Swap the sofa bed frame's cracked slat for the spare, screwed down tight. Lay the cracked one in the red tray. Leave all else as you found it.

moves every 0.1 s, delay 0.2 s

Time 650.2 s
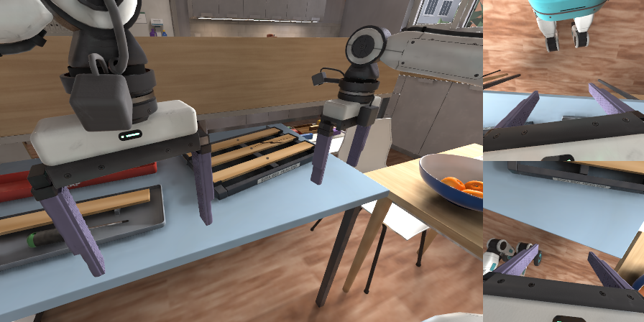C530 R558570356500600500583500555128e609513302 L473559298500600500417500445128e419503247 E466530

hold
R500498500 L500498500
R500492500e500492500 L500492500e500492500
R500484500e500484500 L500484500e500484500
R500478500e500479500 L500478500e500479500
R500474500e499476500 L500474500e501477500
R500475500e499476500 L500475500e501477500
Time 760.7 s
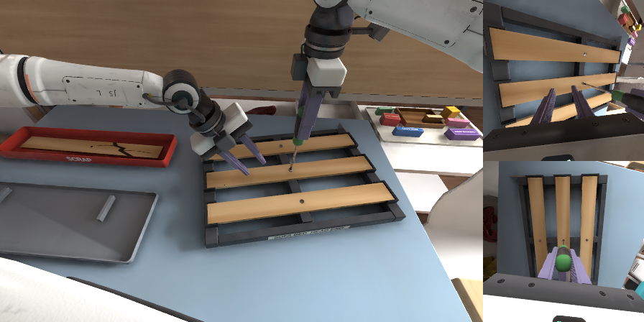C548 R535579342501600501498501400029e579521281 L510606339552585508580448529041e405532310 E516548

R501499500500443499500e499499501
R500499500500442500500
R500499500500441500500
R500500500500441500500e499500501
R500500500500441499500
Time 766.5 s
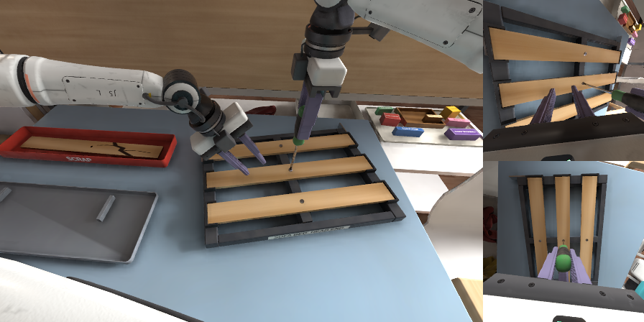C548 R535579342501600500498500400029e578522282 L510606339552585508580448529041e405532310 E516548

R501499500500443500500e502500500
R500500500500441500500
R500499500500441500500
R500499500500441500500e500499500
R500499500500441500500
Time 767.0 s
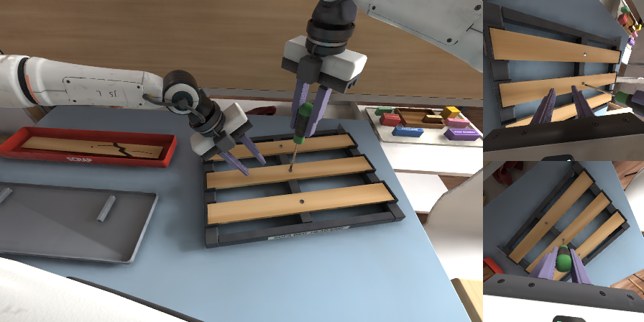C548 R535578342500600501584500445029e579523282 L510607339552585508580448529041e405532310 E516548

R500499500500441500500
R500500500500441500500
R500500500500441499500e499500500
R500500500500441499500
R500499500500441500500
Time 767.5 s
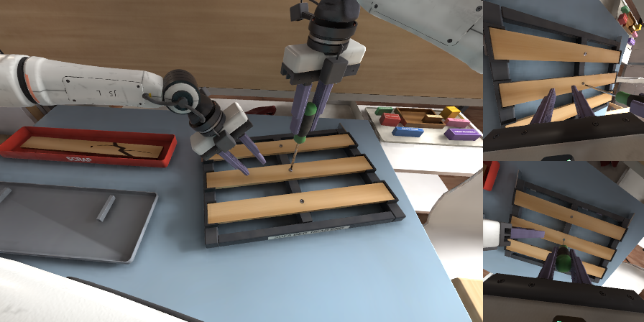C548 R535578342499600500586500551029e579523282 L510606339552585508580448529041e405532310 E516548

R500500500500441500500
R500499500500441500500e499499500
R500499500500440500500
R500499500500440500500
R500500500500441500500e499500500
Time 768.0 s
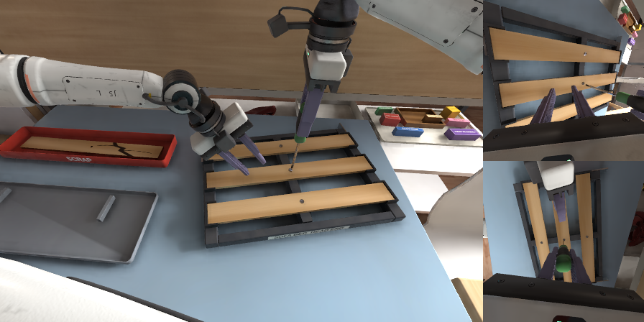C548 R535578342499600499491500600029e578524282 L510606339552585508580448529041e405532310 E516548

R499500500500441500500
R500499500500441500500
R500500500500441501500e500499500
R500500500500441501500
R501499500501445500500
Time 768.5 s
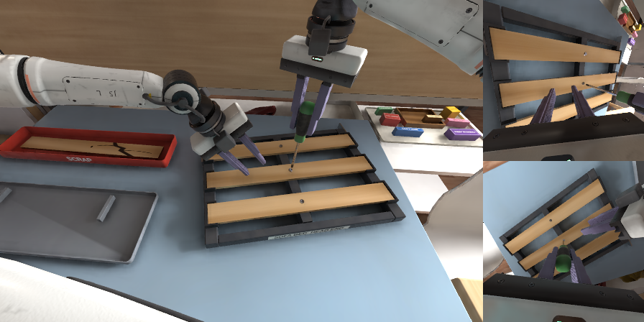C548 R535578342500600499407500536029e578524282 L510607339552585508580448529041e405532310 E516548

R500499500500465500500
hold
R500500500500498500500
hold
hold
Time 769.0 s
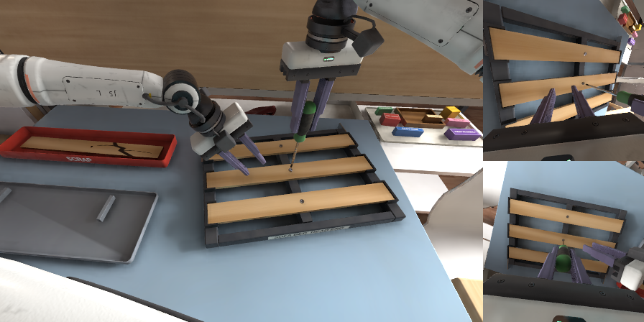C548 R535577342500600499401500483029e578525282 L510606339552585508580448529041e405532310 E516548

R499502500
R499504500
R500507499
R500508499500501500500
R500506500500510500500
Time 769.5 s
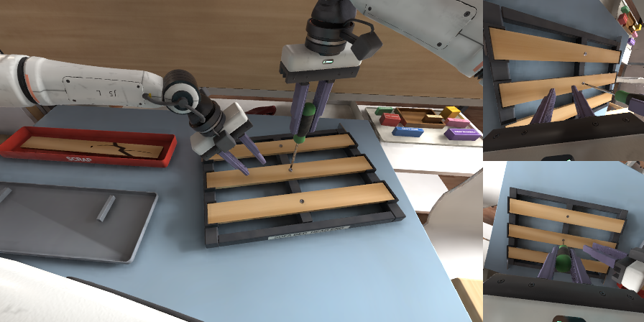C548 R535579342500600499401500483029e578526282 L510606339552585508580448529041e405532310 E516548

R500504500500521500500
R500503500500536500500e501500500
R500503500500550500500
R500503500499556500500e500499499
R500503500499558500500
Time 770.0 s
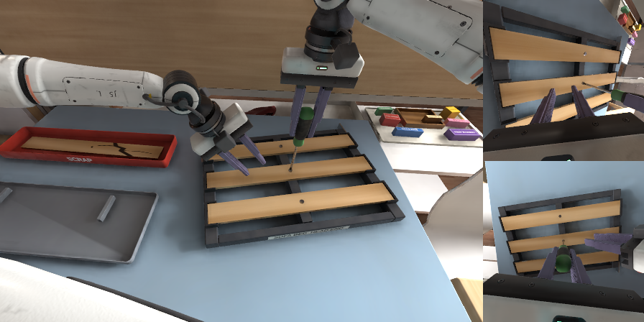C548 R535581342500600500406500534029e579527282 L510607339552585508580448529041e405532310 E516548

R500503500499558500500
R501503500500558500500e502499500
R501503500500558500500
R501503500499557500500
R501503500499557500500
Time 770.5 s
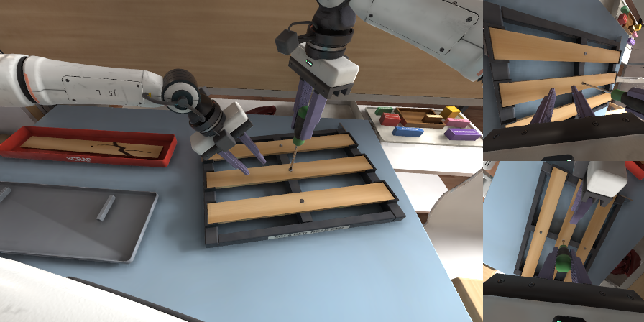C548 R535580342499600501486499599029e580526282 L510606339552585508580448529041e405532310 E516548

R500503499499558500500e500497500
R501503499499558500500
R501503499499558500500
R501503499498558500500
R500503499498557500500
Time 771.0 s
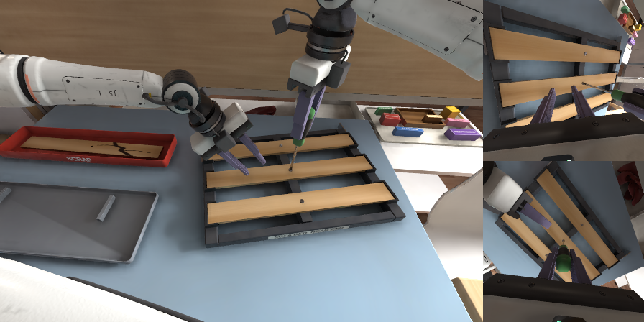C548 R535580342499600502581500559029e580525282 L510606339552585508580448529041e405532310 E516548

R500503499498557500500e498498500
R500503498499558500500
R500503498499558501500
R500503499499558501500e499499500
R500503499498558501500
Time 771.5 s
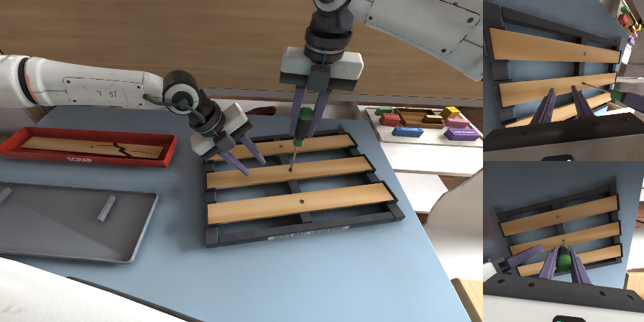C548 R535581342501600502590500456029e580525282 L510607339552585508580448529041e405532310 E516548

R500503499499557501500
R500503499499557501500
R500502499499554501500e499499500
R499498499499534501500
R499494499499508501500
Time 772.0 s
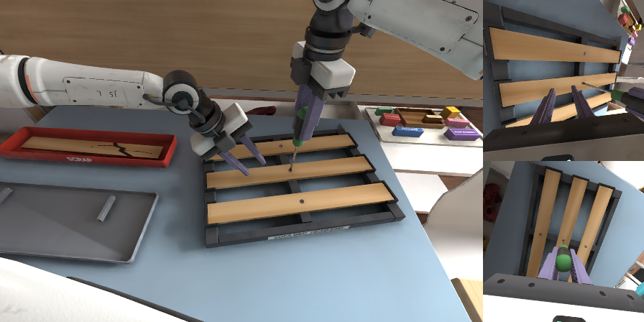C548 R535581342501600501506501400029e579524282 L510607339552585508580448529041e405532310 E516548

R499492499499477500500
R500495500500453500500
R500498500500443500500e501498499
R500500500500442500500
R500499500500441500500
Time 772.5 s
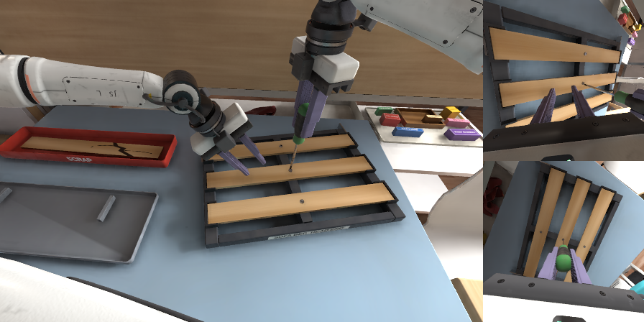C548 R535578342500600500552500414029e579523282 L510607339552585508580448529041e405532310 E516548

R500499500500441500500
R500500500500441500500e500499500
R500500500500441500500
R500499501500441500500
R500500500500441500500
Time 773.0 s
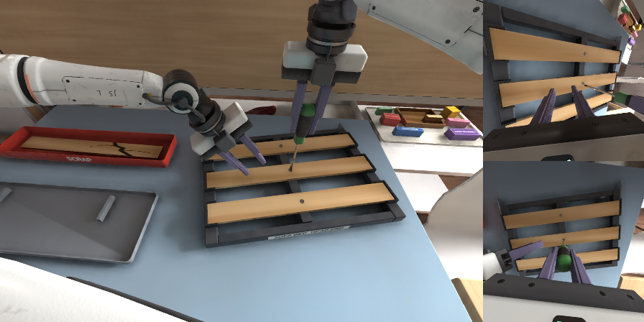C548 R535578342500600500600500509029e579523282 L510606339552585508580448529041e405532310 E516548

R500500500501441500500e501499500
R500499500501441500500
R500499500500441500500
R500500500500440499500
R500500500500440499500e498498500
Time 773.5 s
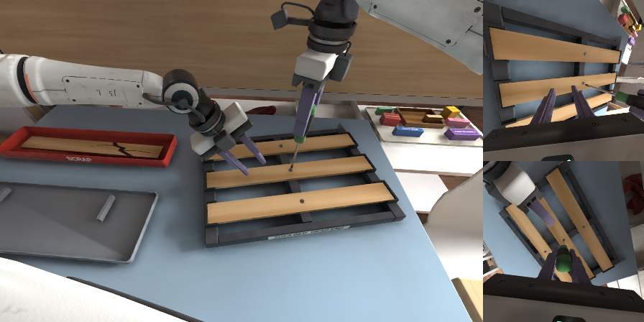C548 R535578342499600500536500593029e579524282 L510606339552585508580448529041e405532310 E516548

R500499499500441500500
R500499500500441500500
R500500500500441500500
R500500500500441500500e500500500
R500499500500441500500
